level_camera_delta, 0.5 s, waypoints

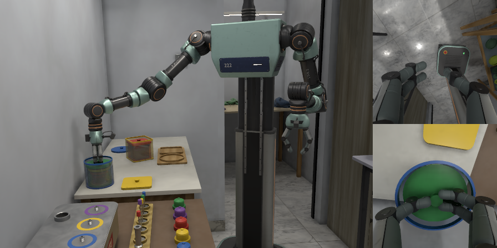R -402 424 1363, 2 100 -5, 28 -6 -96, 10, tips 0 -14 127, 12 14 129, -12 13 129. L 431 351 1239, 0 100 0, -90 0 44, 31, tips 0 24 146, 12 -23 147, -12 -23 147. Base. Camera 1323, -1 19 98, 100 3 0

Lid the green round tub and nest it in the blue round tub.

R500496500500500500517t500490503i500509501m500510501 L499500500500500500501t500501501i500500500m500500500 B500500500
